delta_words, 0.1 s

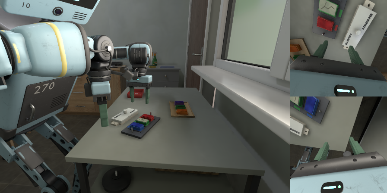R -134 208 432, 0 100 0, 29 1 -96, 66. L -30 240 678, 0 100 -1, -92 0 38, 66. Base. Camera 320, 0 31 95, 100 2 0

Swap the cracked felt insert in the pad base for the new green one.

R right 34 down 16 away 43 ccw 12 L right 50 down 1 away 16 ccw 4 B500500500
